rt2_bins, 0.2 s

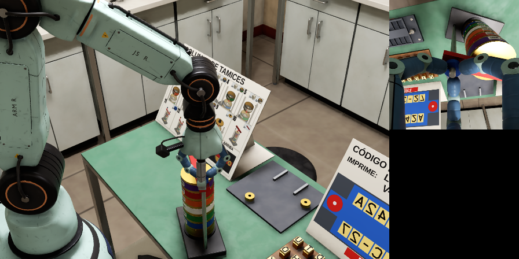R 302 -189 255, 0 -1 -100, 65 76 -1, 17, tips 0 -18 133, 14 7 132, -14 7 132. Base. Camera -131 -763 922, 47 65 -59, 79 -61 -4

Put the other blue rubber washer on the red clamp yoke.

0 128 128 124 128 128 128 231 128 126 129 131 129 129 125 130 130 128 128 128
